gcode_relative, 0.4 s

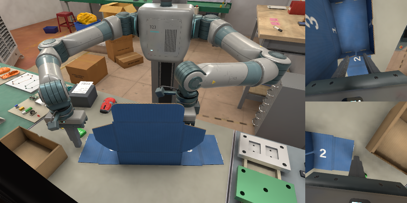R 719 -250 26, 0 0 -100, 19 -98 0, 0. L 641 157 85, 0 0 -100, -98 -19 0, 56. Base. Camera 1077 146 595, -76 -17 -63, -21 98 -1

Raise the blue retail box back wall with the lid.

T1 G91 G1 X-1.8 Y5.0 Z-15.6 A0.0 B0.0 C0.0 S0.5
T2 G91 G1 X0.0 Y0.0 Z0.0 A0.0 B0.0 C0.0 S56.2
